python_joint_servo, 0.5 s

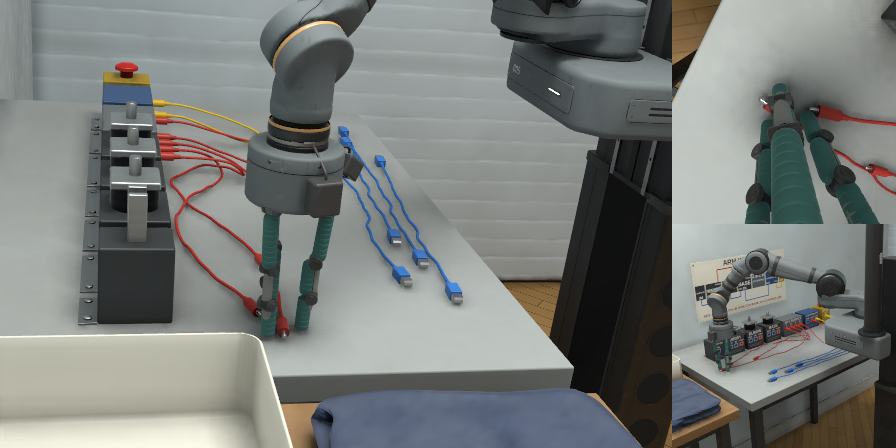R joints -29 -9 64 74 -13 48 -54, 562 351 17, 1 0 -100, 98 -20 1, 33. Torso joints 791. Base. Camera 751 1243 495, -24 -90 -37, -97 22 10
arm.servo_j([-0.499, -0.152, 1.117, 1.296, -0.226, 0.841, -0.935])
arm.gripper.move(0.033)
torso.move(0.791)
base.move(0.000, 0.000, 0.000)

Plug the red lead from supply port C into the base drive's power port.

arm.gripper.move(0.013)
